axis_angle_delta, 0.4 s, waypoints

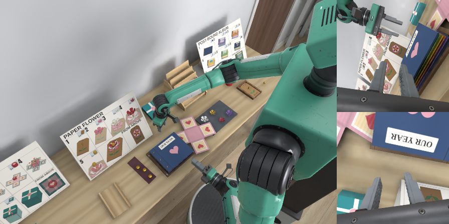R 574 -2 906, -1 -1 -100, -14 99 0, 40. L 317 84 919, 99 -16 -3, -5 -14 -99, 23. Base. Camera 140 604 2068, 32 -49 -81, -83 -56 1

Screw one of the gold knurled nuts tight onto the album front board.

right position: 0.0 0.3 0.0; rotation: -1.00 -0.08 -0.03 0.2
left position: 0.0 0.3 0.0; rotation: -0.76 -0.14 -0.63 0.1
base: -0.5 10.2 3.8
